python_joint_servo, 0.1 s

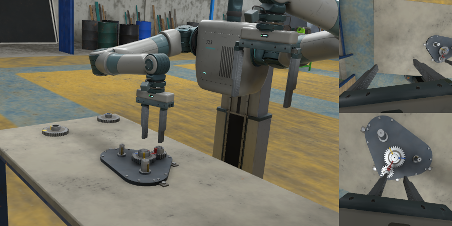R joints 77 14 -82 105 -102 98 -102, 525 28 940, 0 0 -100, 20 -98 0, 57. L joints 112 60 -93 88 -79 106 -144, 597 464 1182, 0 -1 -100, 11 -99 1, 128. Torso joints 736. Camera 1453 927 1379, -72 -64 -26, -68 73 7
right.servo_j([1.340, 0.240, -1.424, 1.831, -1.772, 1.710, -1.782])
right.gripper.move(0.057)
left.servo_j([1.958, 1.043, -1.619, 1.536, -1.379, 1.856, -2.518])
left.gripper.move(0.128)
torso.move(0.736)

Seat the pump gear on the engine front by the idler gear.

right.servo_j([1.330, 0.430, -1.406, 1.988, -1.753, 1.712, -1.780])
